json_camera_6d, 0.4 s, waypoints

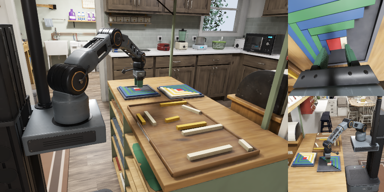R -38 -79 1288, -2 94 35, -33 -33 88, 48. Base. Camera 435, 2 -94 -35
{"arm": {"position": [-0.038, -0.079, 1.288], "rotation": [-0.943, 0.099, -0.317, -0.332, -0.334, 0.882], "gripper": 0.048}, "base": [0.000, 0.000, 0.000]}

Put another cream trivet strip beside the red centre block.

{"arm": {"position": [0.046, -0.051, 1.171], "rotation": [-0.952, 0.151, -0.268, -0.304, -0.325, 0.895], "gripper": 0.066}, "base": [0.000, 0.000, 0.000]}
